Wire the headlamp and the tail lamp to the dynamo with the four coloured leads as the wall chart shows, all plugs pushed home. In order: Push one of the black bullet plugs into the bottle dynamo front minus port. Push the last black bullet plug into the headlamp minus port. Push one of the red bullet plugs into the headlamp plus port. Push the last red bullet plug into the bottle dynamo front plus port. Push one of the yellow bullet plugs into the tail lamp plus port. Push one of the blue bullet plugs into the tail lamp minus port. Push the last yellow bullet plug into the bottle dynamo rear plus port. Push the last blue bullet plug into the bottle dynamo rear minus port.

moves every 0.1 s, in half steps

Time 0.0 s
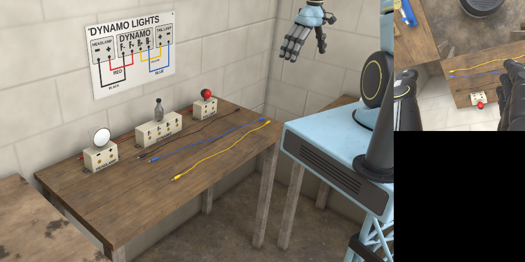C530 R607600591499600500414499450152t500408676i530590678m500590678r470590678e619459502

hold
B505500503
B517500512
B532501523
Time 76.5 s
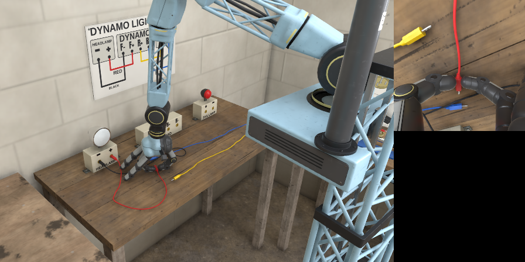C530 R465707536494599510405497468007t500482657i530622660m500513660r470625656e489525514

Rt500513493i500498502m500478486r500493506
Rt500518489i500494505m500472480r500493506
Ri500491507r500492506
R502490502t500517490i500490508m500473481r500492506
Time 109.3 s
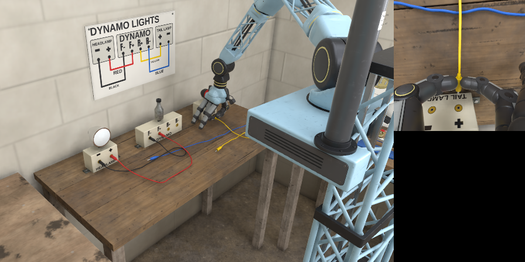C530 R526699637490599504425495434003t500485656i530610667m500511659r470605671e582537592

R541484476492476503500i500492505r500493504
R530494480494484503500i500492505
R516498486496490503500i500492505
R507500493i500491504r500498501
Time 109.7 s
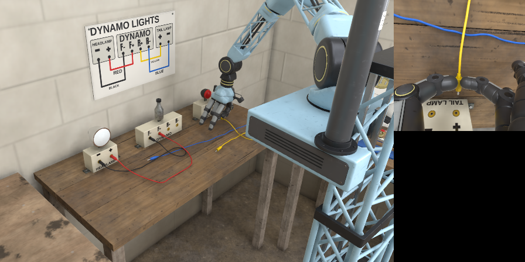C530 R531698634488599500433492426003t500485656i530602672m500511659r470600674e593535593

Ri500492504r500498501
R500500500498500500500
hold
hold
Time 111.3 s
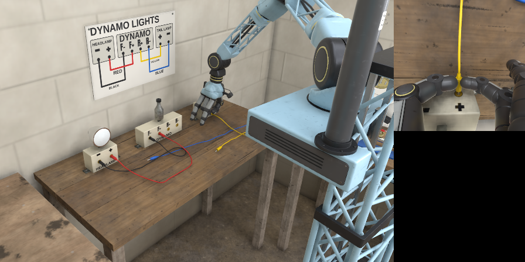C530 R519698645489599498434491426003t500485656i530595676m500511659r470598675e587545595

R484498514
R484500516
R482498519
R480498519
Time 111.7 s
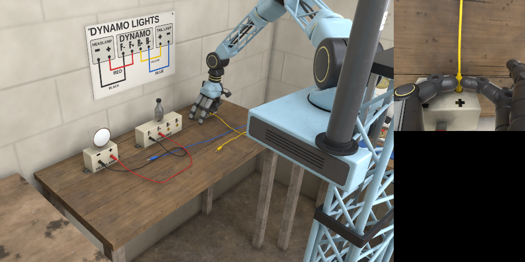C530 R518698646489599498433491426003t500486656i530595676m500512659r470598675e586546595

R484500514
hold
R491500509
R495500505
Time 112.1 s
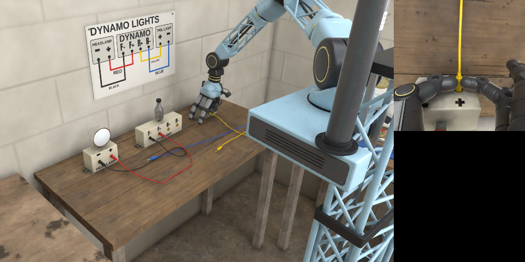C530 R518698646489599498433492426003t500485656i530595676m500511659r470598675e586546595

R496500503
hold
R497500504
hold
Rt500512493m500479487r500499500
Rt500504498m500492496
R499500504t500499500m500499500r500501500
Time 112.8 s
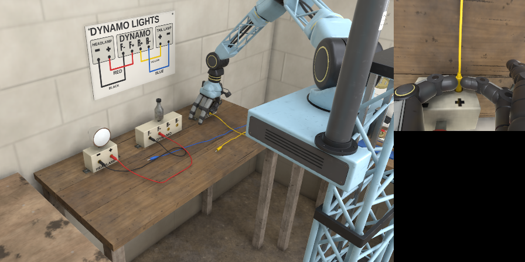C530 R518698646489599498433491426003t500485656i530595676m500512659r470597675e586546595

R500500502m500501500r500501500
R500500502t500499500
R502498502t500499500
R504494499t500497500m500502500
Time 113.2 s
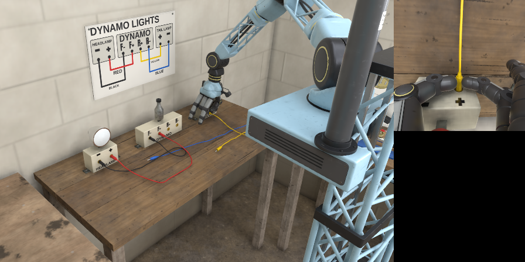C530 R518698646489599499433491426006t500484656i530595676m500514660r470598675e586546595

R510478497t500492501i500510495m500507500r500508495
R521462491500504500500i500517491m500509500r500515491
R544450484500522500500t500495501i500520488m500506500r500520487
R568448481502544500500i500516489r500515489
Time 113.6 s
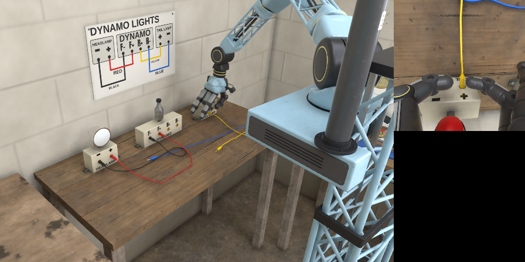C530 R525689644489599500425492434021t500477657i530612667m500521660r470615665e589537593

R582458481502560500500i500514490r500511491
R586470482502568500500i500510492r500507494
R589482488502572498500
R590488492501572496500r500503498
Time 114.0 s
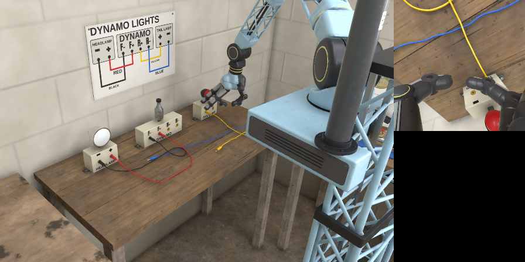C530 R542684641491599507404493473022t500476657i530623658m500521660r470623658e590520587

R590494494501570496500i500502499
R593498498501570496500
R593502502501570496500
R592506506501570496500r500502498
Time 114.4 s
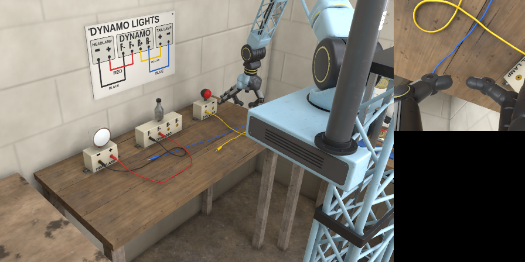C530 R564684641499599511406495533022t500476658i530623658m500521660r470623659e586513583

R590512510499570496500i500501499r500502498
R587520515499570496500i500502498
R573536520499568496500
R553548521499560496500
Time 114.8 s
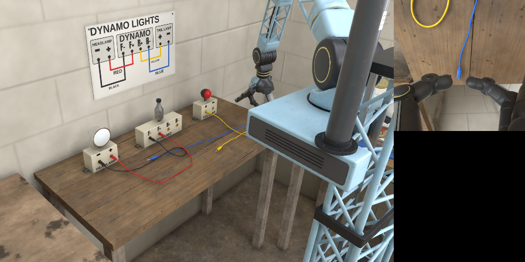C530 R582690645506599509435498576022t500476658i530623659m500521660r470623659e585517585

R530548512499540496500r500503497
R511536507502518498500
R502518502
R500506498500500498500
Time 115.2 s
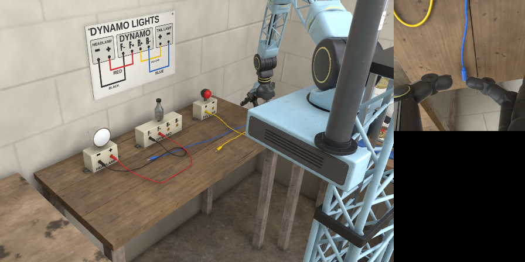C530 R584696646509599508446498584022t500476658i530623659m500521660r470622659e582525588

hold
hold
R501504506502496500500
R502510512502490500500
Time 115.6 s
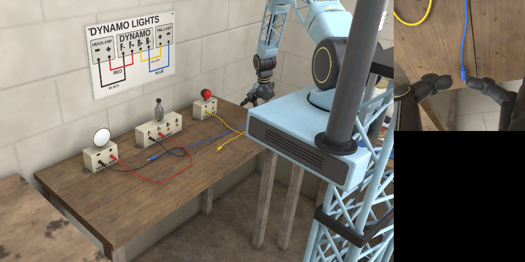C530 R584697647509599508445498583022t500476658i530623659m500521660r470622659e581525588

R502524514500482500500
R502534512500478500500
R503540506500484500500
R500534502
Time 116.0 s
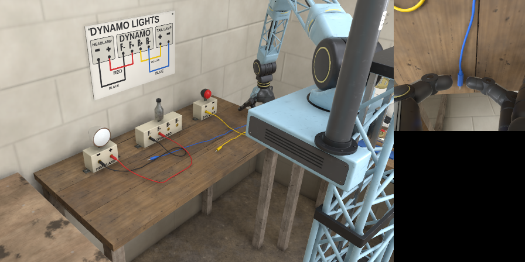C530 R585704649508599509435499576022t500476658i530623659m500521660r470622659e584531591

R500526498
R500516500
hold
Ri500502498
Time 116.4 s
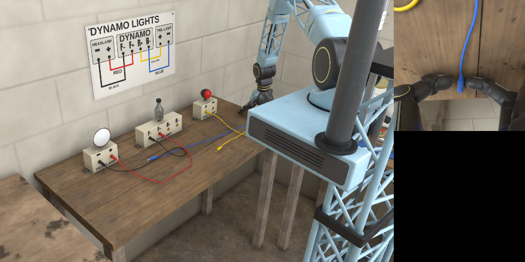C530 R585707649508599509435498576021t500477657i530623659m500521660r470622659e583534592

hold
Rt500500501i500503498
Rt500501501m500499501r500502498
R500502502t500504501i500502498m500496501
R499504504
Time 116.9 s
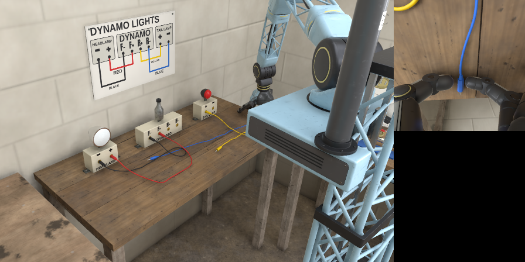C530 R585707649508599509435498576019t500478658i530625657m500520660r470622660e583534592

Rt500504500m500495500
R500504500t500503500m500495500
Rt500503500m500495500
Rm500496501
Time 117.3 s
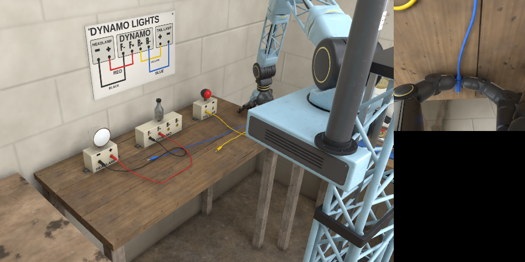C530 R585707649508599509435498576008t500482657i530625656m500514660r470621660e583535592

Rt500503501m500496501
Rt500501499i500499501m500496498
Rt500508495i500494505m500485491r500500499
Rt500514491i500493506m500476483r500496503
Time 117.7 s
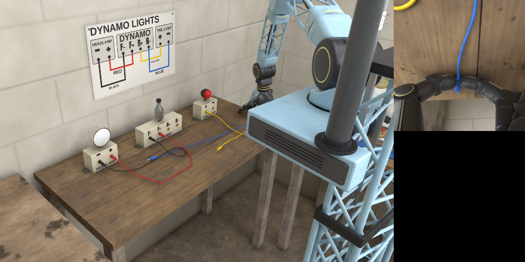C530 R585707649508599509435498576004t500484656i530623658m500511659r470619662e583535592

Rt500516490i500493506m500474481r500493505
R500498500t500517490i500492506m500474482r500494505
R502476502r500496503
R505450507t500517490i500492506r500497502
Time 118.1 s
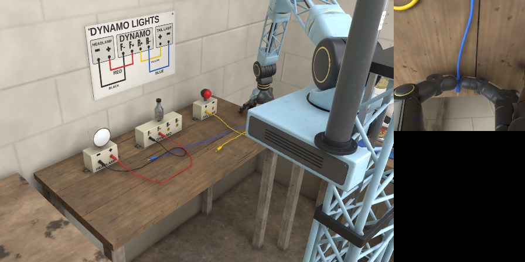C530 R585705650508599510435498576003t500484656i530617663m500511659r470611668e584533591

R509420525i500492505m500473481
R514402545i500492505r500498501
R521400564i500492505r500497502
R524408575i500492505r500497502e547470490
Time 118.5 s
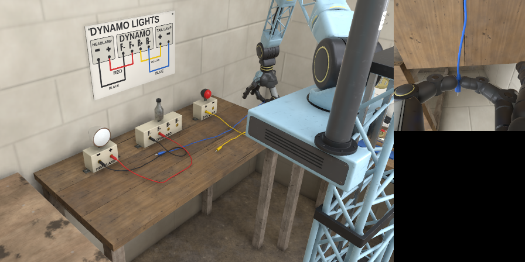C530 R588686658508599510434498576003t500485657i530608669m500511659r470608670e589522588

R527412581i500492505r500496502e548482494
R529414583i500492504r500498501e538490497
R528420587500498500500i500491504r500499501e531502502
R528426591r500497501
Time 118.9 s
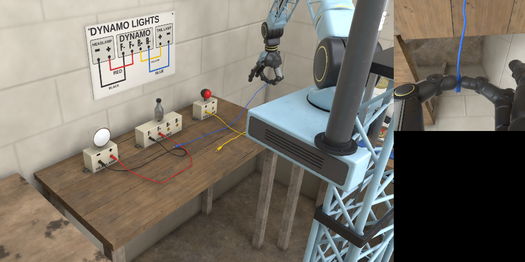C530 R594665679508599509434498575003t500485657i530597675m500511659r470605672e598519587

R531432595500496502500i500496502r500498501
R535434596502496502500r500501499
R533436594502496502500r500498501
R530440587502494502500
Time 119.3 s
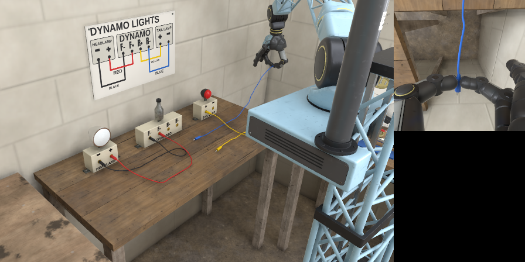C530 R600653697506599510432497573003t500485657i530595676m500511659r470603673e603527590

R523450539506482503500
R518460483509470507500
R510474436511466509500
R499492415509468509500
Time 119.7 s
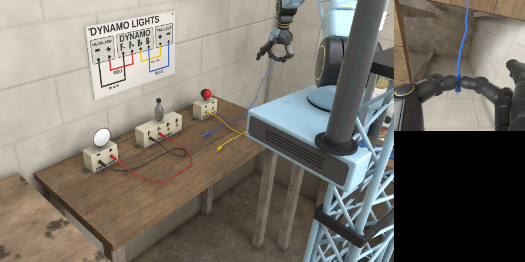C530 R604644695499599517418489556003t500485657i530595676m500511659r470600674e612519586

R489506405505470509500r500498501
R486510393506466511500
R484514383506460515500
R474526382504452518500
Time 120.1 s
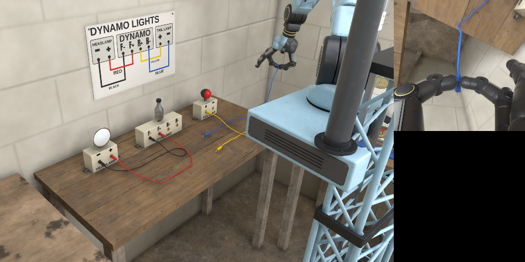C530 R601646671486597520407480531003t500485657i530594676m500511659r470599675e625504575

R459540392503446520500
R447552402501442522500
R441556407499442524500
R437560410497440525500
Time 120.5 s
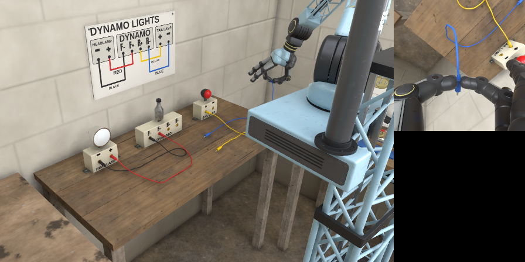C530 R590655653467594513405468495003t500485657i530594676m500511659r470598675e647509570

R433562418495440523500
R423566438493444523500
R416570459491448521500
R410572474490450517500
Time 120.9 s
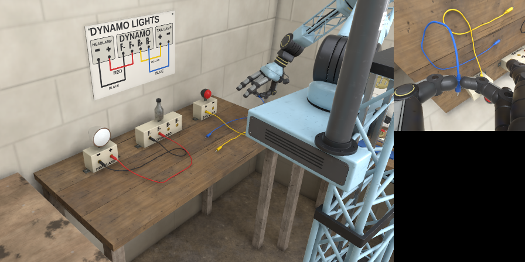C530 R572671638451587489424452456003t500485657i530594676m500511659r470598675e659531575

R407572486490452515500
R404576495490456513500
R409580500489462512500
R419582513493472509500
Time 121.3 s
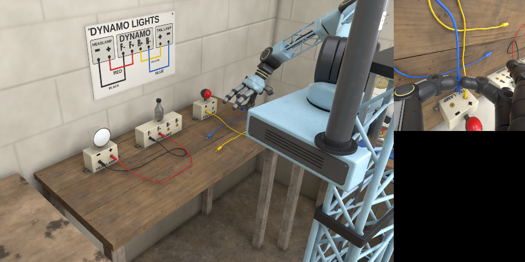C530 R552687637450580467447441439003t500485657i530594676m500511659r470598675e648559587

R434580523497484504500
R459560522
R476538515500500500500
R491516507
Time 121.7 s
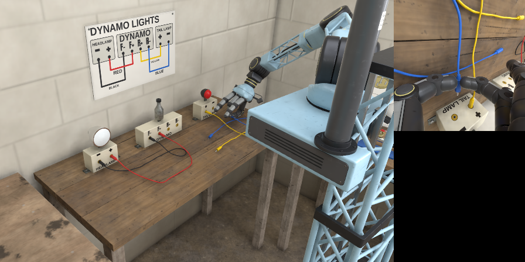C530 R544698641450579463451439438003t500485657i530594676m500511659r470598675e636575593

hold
hold
hold
hold
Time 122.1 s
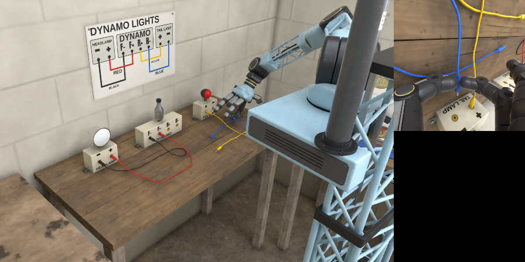C530 R544698641450579464450440437003t500485657i530594676m500511659r470598675e635575593

hold
hold
R483496520505496495500
R465496537507494491500
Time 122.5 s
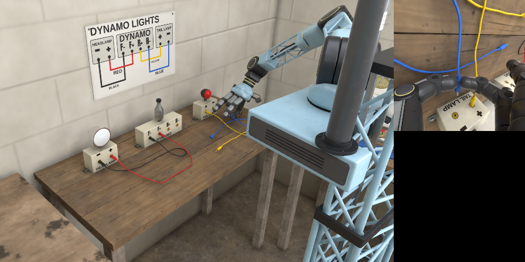C530 R541698644452581465450442435003t500485657i530594676m500511659r470598675e633575593

R453496543505496493500
R455500538
R464498535
R468500529
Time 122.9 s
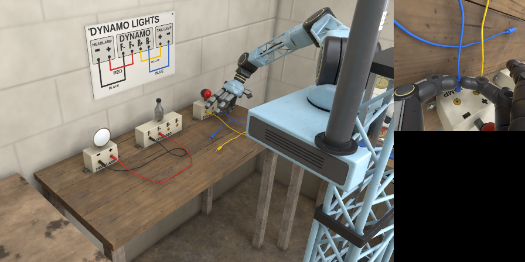C530 R533698652454582465450444434003t500485657i530594676m500511659r470598675e621577596

R474500520
R483500512
R491498509
R491498509
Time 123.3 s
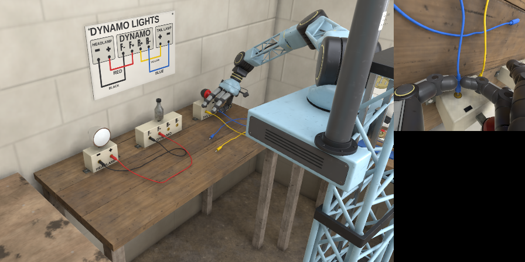C530 R529698655454582465450444434003t500485657i530594676m500511659r470598675e615580597

R491498509
R491498511
R491498509
R491498509
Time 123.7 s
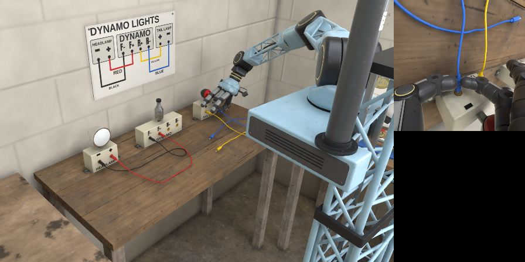C530 R529697655454582465450444434003t500485657i530594676m500511659r470598675e614581597

hold
R491498509e494508501
Re492506501
hold
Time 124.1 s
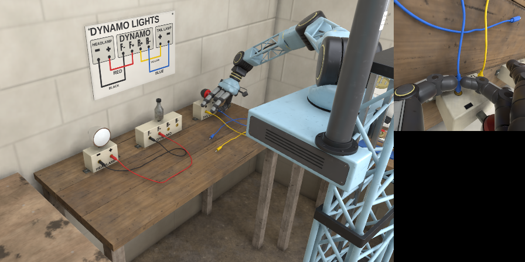C530 R529697655454582465450444434003t500485657i530594676m500511659r470598675e614581597

R489498508
R491498507500500498500t500513492m500478486
Rt500504498m500492496
R493500507500500500500t500499500m500499500
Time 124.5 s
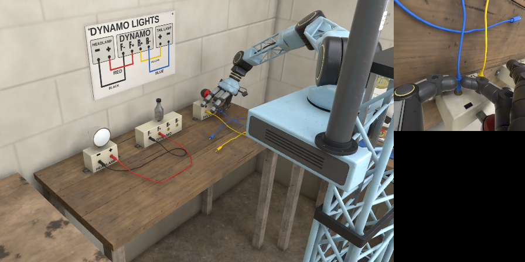C530 R529697656455582465450444434003t500485657i530594676m500511659r470598675e614581597

R493500505m500501500
R496502503500502500500t500499500
R496502501505508505500t500499500
R496504499510516515500t500496500m500502500
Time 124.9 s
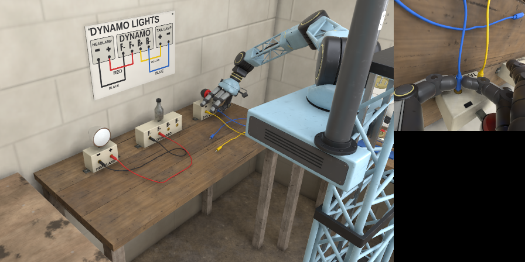C530 R528697656450581470450445433006t500483657i530594676m500513660r470599675e617580597

R497506496515522522500t500494500m500504500
R499506494518524526500t500494500m500504500
R497504492517522524500t500498500m500503500
R497502494515518520500t500501500i500506497m500502500r500504498
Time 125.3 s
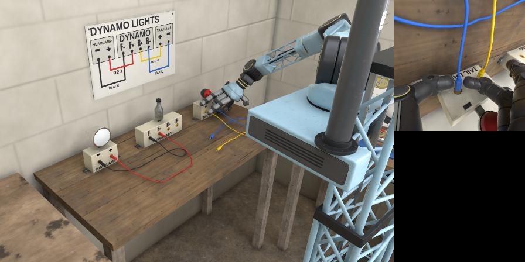C530 R527698655434574489449444435016t500478657i530595676m500517660r470599675e635582593

R497500496510512513500i500517491r500515491
Rt500501501i500520489r500516490
Ri500519488r500514491
Rr500510492
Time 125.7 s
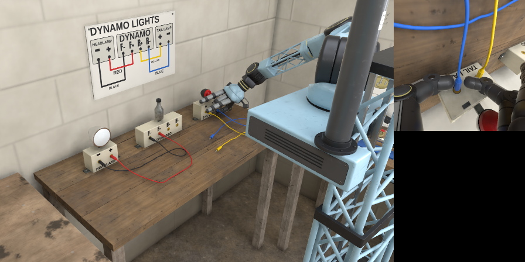C530 R526698655431572493449444435015t500479657i530616664m500518660r470615665e640584591

Ri500506495
R502500500i500505496r500506495
Ri500505496r500505496
R502500500r500504496
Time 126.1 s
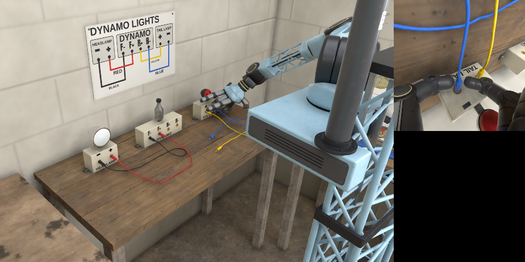C530 R527698655431572493449444435015t500479658i530622659m500518660r470622659e641584590

R502500500i500502498r500502498
Ri500501499r500502498
Ri500501499
hold
R500500500t500503500m500497500
Rt500505500m500496500
Rm500496500
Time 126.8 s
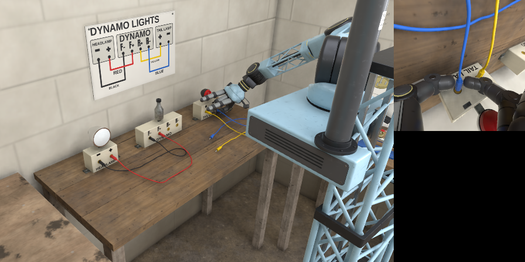C530 R527698655431572493449444435013t500480658i530624657m500517660r470624657e641584590

Rt500504500m500495500
Rt500502499m500495498r500500501
Rt500508495i500495505m500484491r500495505
Rt500515490i500493506m500475483r500493506
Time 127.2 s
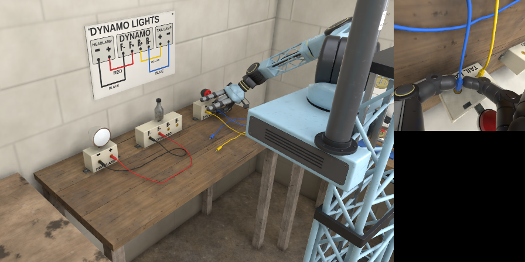C530 R527698655431572493449444435007t500483658i530624658m500514660r470624657e641584590

Rt500516489i500493506m500473481r500491508
R498500502t500518489i500492506m500473481r500491507
R495500505t500517490i500492506m500473482r500493505
R489498510i500492506r500494504
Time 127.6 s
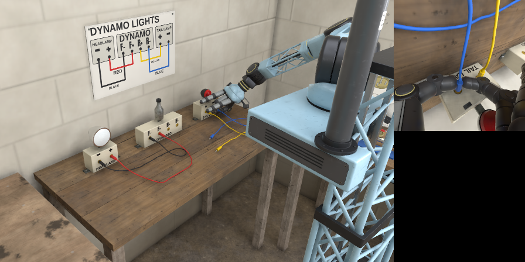C530 R527699656431572493449444435004t500485656i530614666m500513659r470612667e640584591

R486498514i500492505r500495503
R482498515t500516491i500492505r500495503
R478498515r500494503
R482498515i500494503r500494503
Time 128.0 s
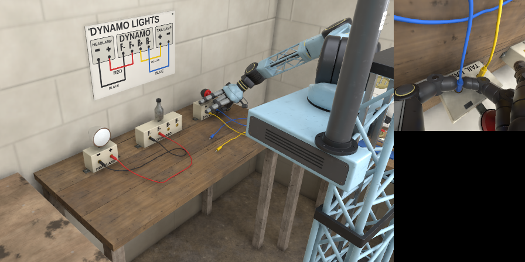C530 R525699657431572493449444435004t500485655i530605672m500513658r470606671e638585591

Rr500494503
R489496510i500496502r500494503
R496496503i500495502r500494503
R498496500
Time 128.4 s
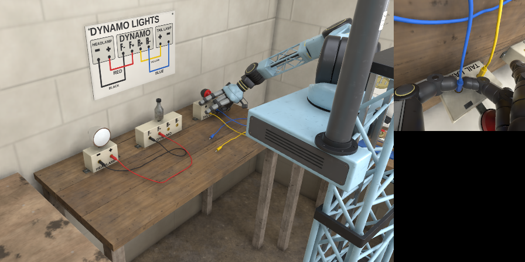C530 R525699657430571494448444435004t500485655i530599674m500513659r470598675e639585591

R498496500i500496502r500496502
R498498500
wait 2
R498498500t500508496m500485492
R500498500t500501500m500499500r500501500
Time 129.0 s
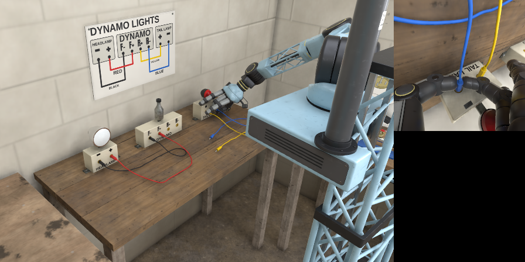C530 R526699657431572493449444435004t500485656i530596676m500513659r470596676e639585591

R502498500t500499500r500501500
R502498498m500500499r500500499
R502496498t500499499m500499499r500499500
R504494499m500500499
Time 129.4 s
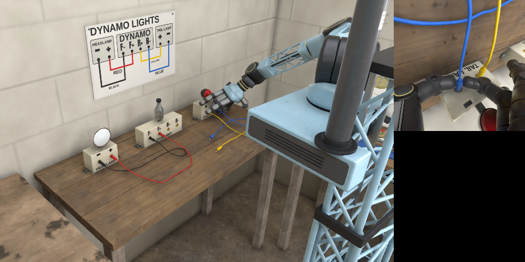C530 R526698657431572493449444435009t500483657i530596676m500515660r470595676e639584591

R512478498t500496499i500502499m500504499r500502499
R519460491500496498500t500493500i500515491m500507499r500514492
R519446463503478492500t500493501i500517490m500506500r500520489e516446498
R515442431506460485500t500496502i500516490m500503501r500520488
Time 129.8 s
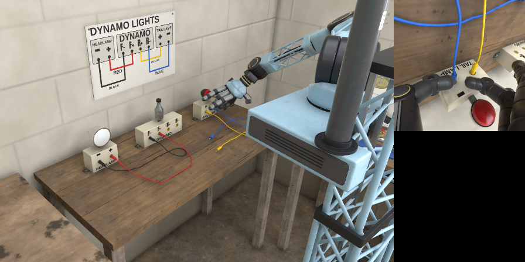C530 R529691653433574490452446431019t500477656i530606670m500520659r470607670e643577590

R506454408510444481500t500499501i500514490r500515489
R498468397513434478500i500512491
R494482392515432478500i500509493r500505496
R494488392517432480500i500506495r500503497
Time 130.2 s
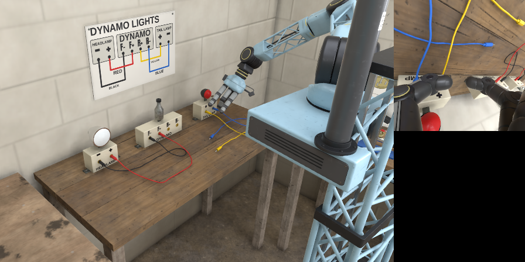C530 R530684635450583475476459412021t500476657i530620660m500521660r470618663e637559592

R493494390520432481500r500504497
R493498390522432483500r500505496
R495502390522434485500r500503497
R497506389525436489500r500505496
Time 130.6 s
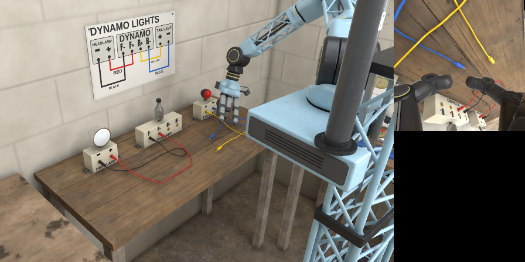C530 R530684608478593472523477406021t500476657i530624657m500521660r470621660e625543592

R498512391525436493500r500503497
R498518393526438495500r500503497
R499534405526442497500e404450495
R500544423524448499500r500501499e400468495
